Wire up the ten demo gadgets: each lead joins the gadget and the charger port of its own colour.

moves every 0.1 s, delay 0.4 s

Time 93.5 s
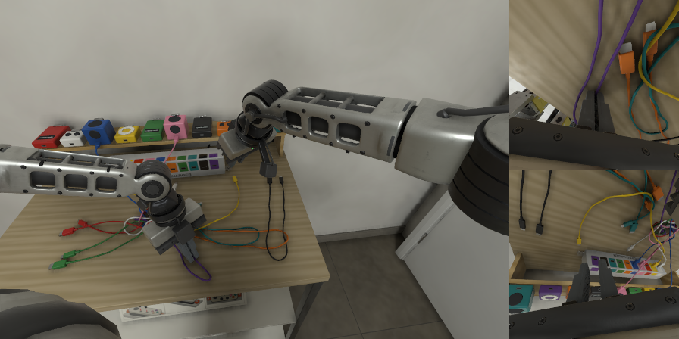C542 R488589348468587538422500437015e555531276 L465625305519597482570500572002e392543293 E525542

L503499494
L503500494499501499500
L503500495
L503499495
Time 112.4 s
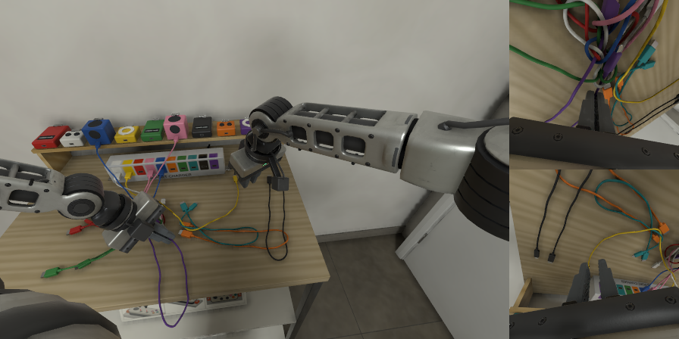C542 R496599341479594527422500437015e557533276 L449623316538592512562465571003e383525279 E525542

hold
hold
hold
hold
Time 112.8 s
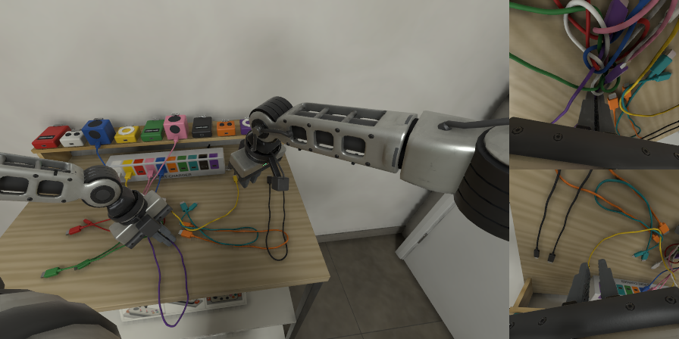C542 R496599341479594527422500437015e557533276 L449625316533594505563474573003e384529281 E525542

L500501498499500500500
L500501496
L500501494499501501500
L501501492498502501500
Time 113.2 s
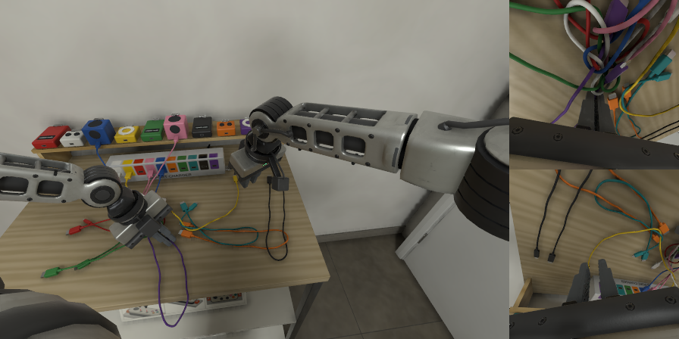C542 R496599341479594527422500437015e557533276 L449625316533594505563474573003e384529281 E525542

L501501492
L501500493498502500500
L501500493498502501500
L501500494
L501500494499501501500
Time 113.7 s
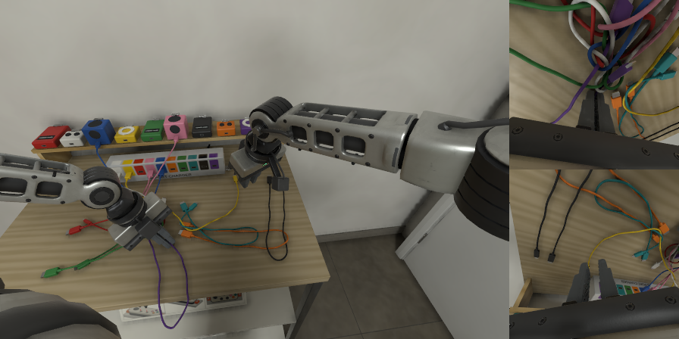C542 R496599341479594527422500437015e557533276 L449625314532595503565476572003e384529280 E525542

L500500493498502501500
L501500493498503501500
L501501493498502501500
L501501493498502500500
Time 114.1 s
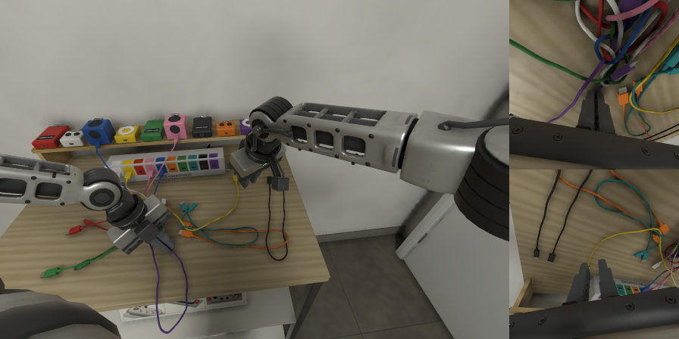C542 R496599341479594526422500437015e557533276 L449625311531595501567478571003e384529280 E525542

L501500492498502500500
L500500501500500500500
L501500504500499500500
hold
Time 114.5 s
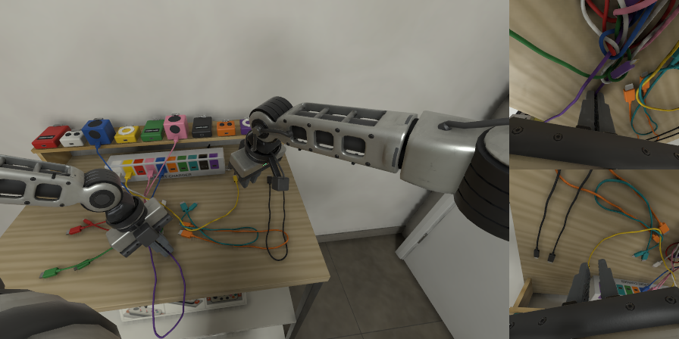C542 R496599341479594527422500437015e557533276 L449625308529596498569481570003e384529280 E525542

hold
hold
hold
L501501510496499504500
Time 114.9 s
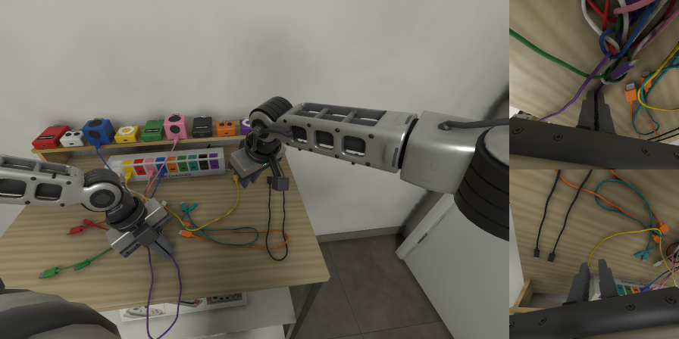C542 R496599341479594527422500437015e557533276 L449625309529596497570481569003e384529281 E525542

L502501519493497508500
L502500518494497507500
L501500511497498504500
L500500505
hold
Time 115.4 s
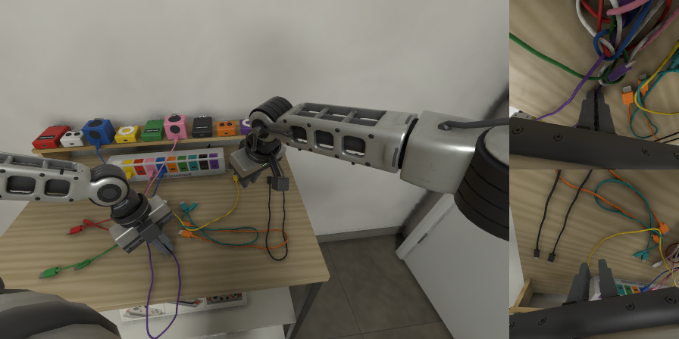C542 R496599341479594527422500437015e557533276 L450625313524597492569489572003e385535283 E525542

hold
hold
hold
L500500500500500500513
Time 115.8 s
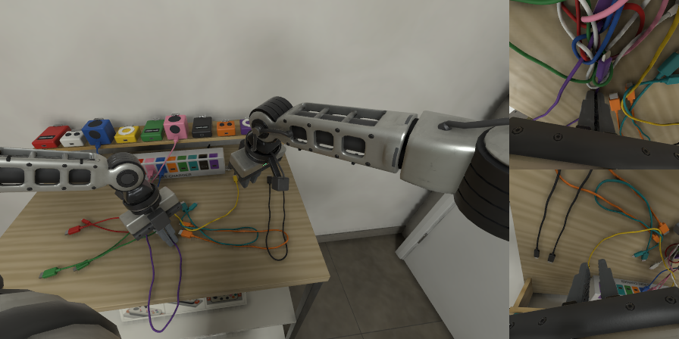C542 R496599341479594527422500437015e557533276 L450625316520597490568493573003e386538285 E525542

hold
hold
hold
L500499500
L500493500
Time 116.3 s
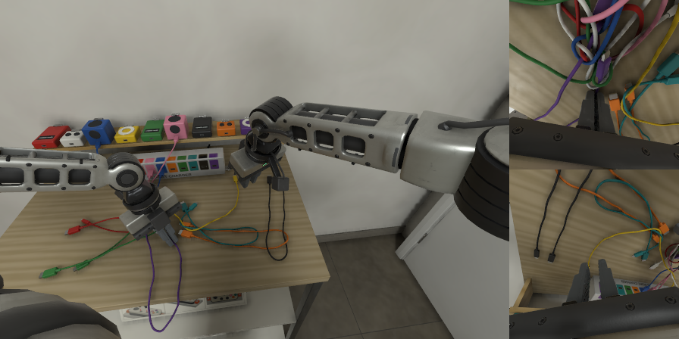C542 R496599341479594527422500437015e557533276 L450625316520597490568493573016e386538285 E525542

L499486500
L496480500
L493475500500503501500
L489475502499510502500
L487478502498517503500
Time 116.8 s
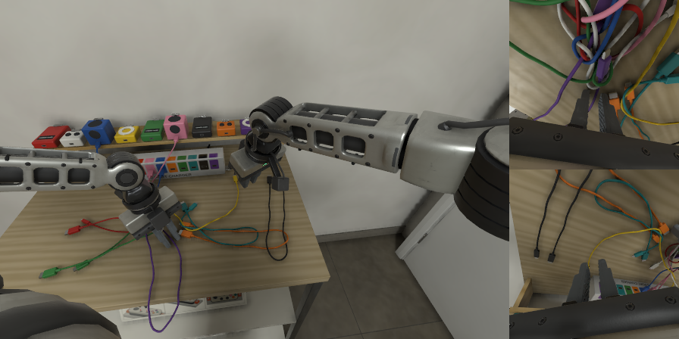C542 R496599341479594527422500437015e557533276 L450623316520597490568493573016e386536284 E525542

L486483503497519503500
L485488502497518502500
L487493501498513502500
L490496501499508502500
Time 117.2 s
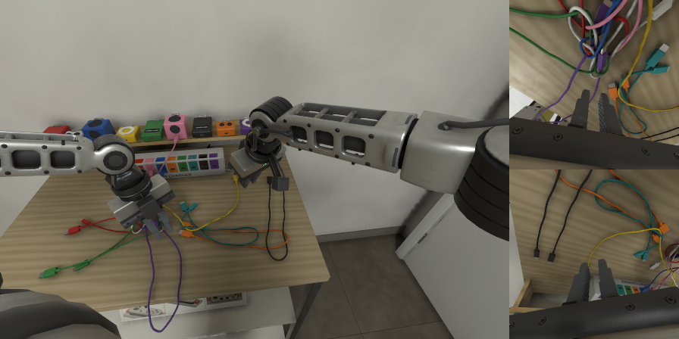C542 R496599341479594527422500437015e557533276 L446613316517598487575495566016e384531282 E525542

hold
L499500500500501500500
hold
hold
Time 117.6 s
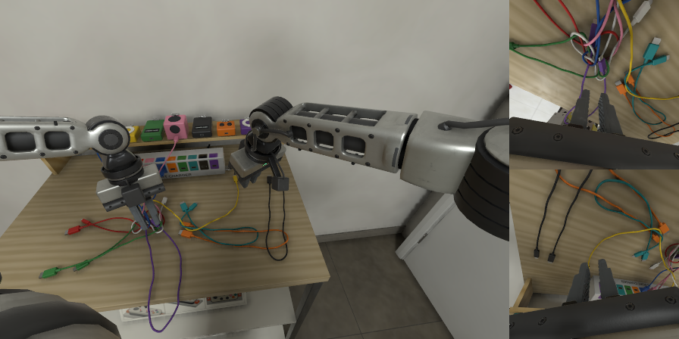C542 R496599341479594527422500437015e557533276 L441608317510598481588500547016e384530282 E525542

L498505496499500499500
L496510492497501498500
L495516489496502498500
L496519489497502498500
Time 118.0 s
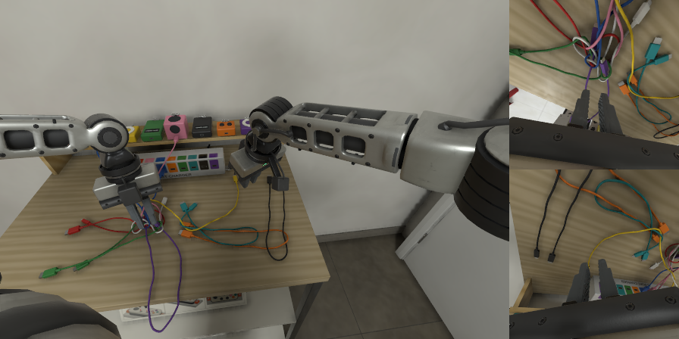C542 R496599341479594527422500437015e557533276 L440608317510598481589500545016e384530282 E525542

L498516492498501499500
L500510496
L501505498
hold
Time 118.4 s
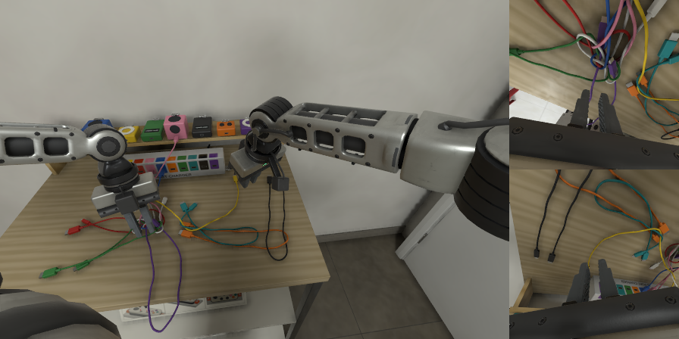C542 R496599341479594527422500437015e557533276 L438614312512596476590500543016e384530281 E525542

L500500500
hold
L500500501500500500484
hold
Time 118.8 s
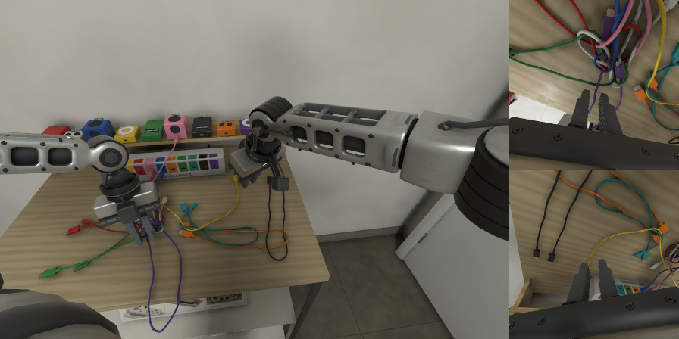C542 R496599341479594527422500437015e557533276 L438617311512596475590500543016e384531282 E525542

L500500500
hold
hold
hold
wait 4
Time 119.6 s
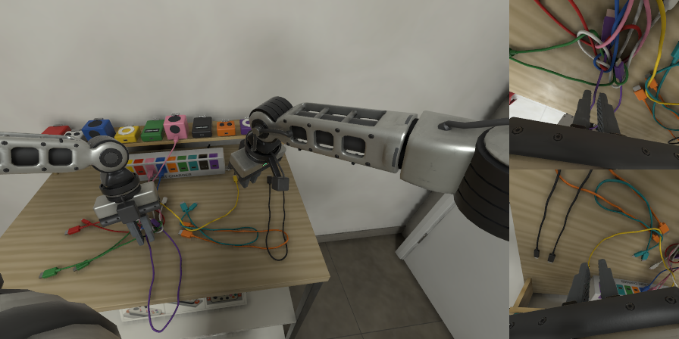C542 R496599341479594527422500437015e557533276 L438617312512596475590500543002e384531282 E525542

L499495500
L499490499
L499484499
L499481500
L499479500
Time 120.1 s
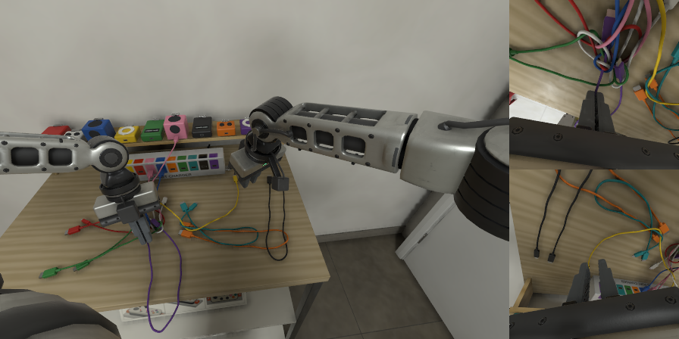C542 R496599341479594527422500437015e557533276 L438616311512596475590500543002e384530282 E525542

L499479500
L499479501
L498480501
L498482502
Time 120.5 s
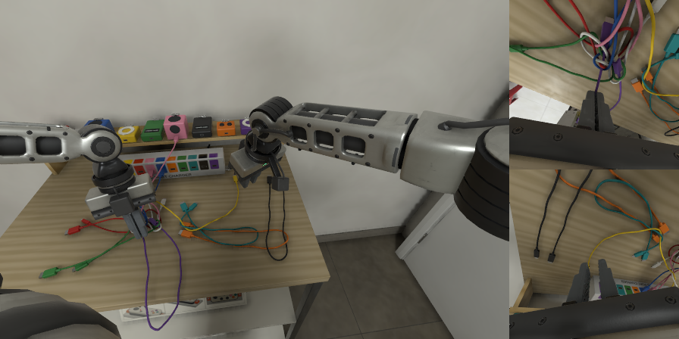C542 R496599341479594527422500437015e557533276 L437609311512596475590500543002e384526279 E525542

L499484501
L499488501
L500492500
hold
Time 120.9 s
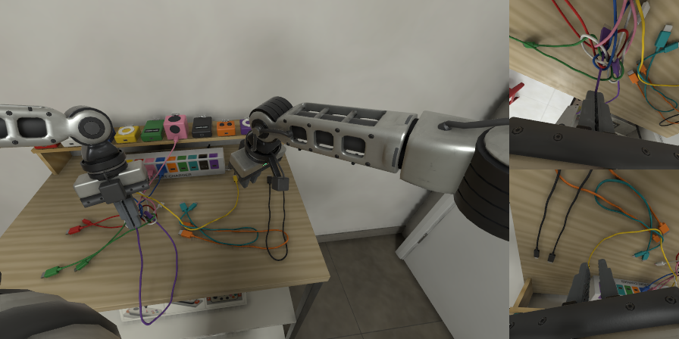C542 R496599341479594527422500437015e557533276 L437600312512596475590500543002e383522277 E525542

L500499500
hold
hold
hold
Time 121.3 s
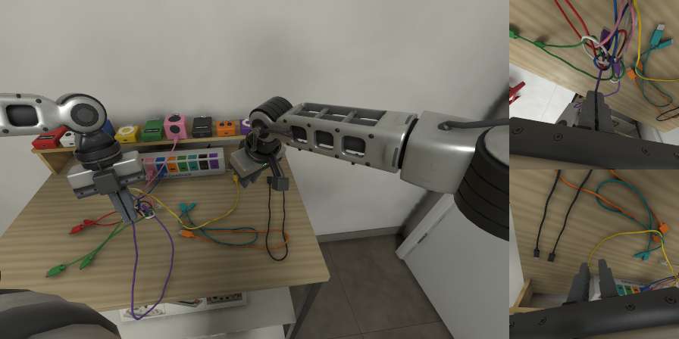C542 R496599341479594527422500437015e557533276 L437597312512596475590500543002e383521276 E525542

L497496502499500499500
L493492506497500499500
L488488510495500498500
L484488512494500497500
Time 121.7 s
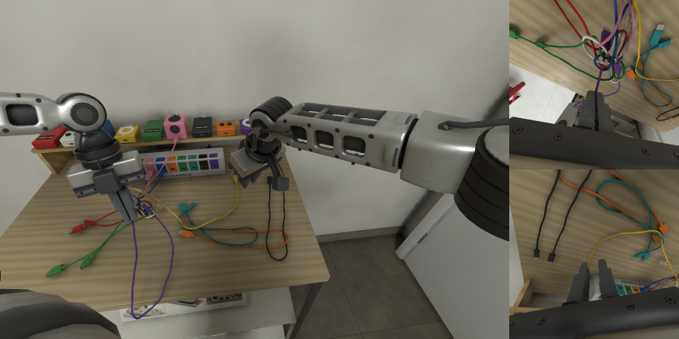C542 R496599341479594527422500437015e557533276 L436597312512596475590500543002e383521276 E525542

L482489515494500497500
L482491516494500497500
L481494516494500498500
L481496516495500498500
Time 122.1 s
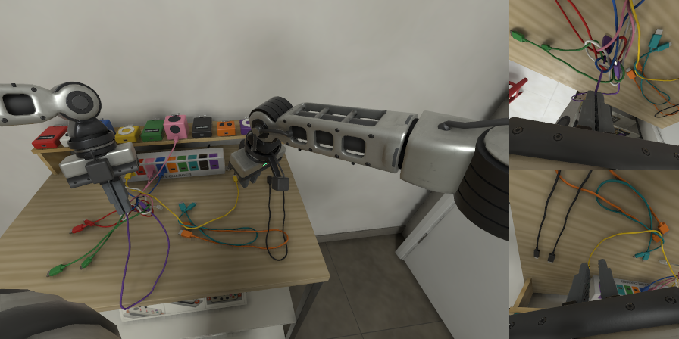C542 R496599341479594527422500437015e557533276 L432592316515594469590500543002e383521276 E525542

L483497515496500498500
L485498513497500499500
L489499509498500500500
L493500506499500500500
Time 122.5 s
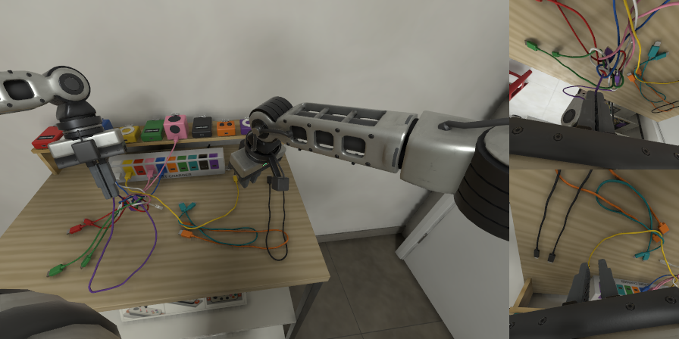C542 R496599341479594527422500437015e557533276 L423589323519590461590500543002e384526280 E525542

L496500503
hold
hold
hold
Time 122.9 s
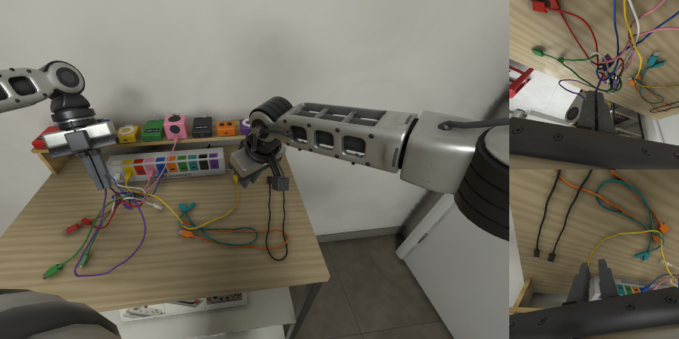C542 R496599341479594527422500437015e557533276 L419589327520588458590500543002e385530282 E525542

hold
hold
hold
hold
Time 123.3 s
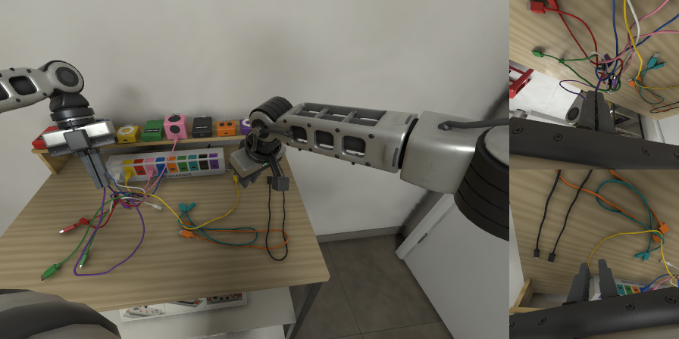C542 R496599341479594527422500437015e557533276 L418589327520588458590500543002e385530283 E525542

hold
hold
L500496505500502500500
L500491511501505500500
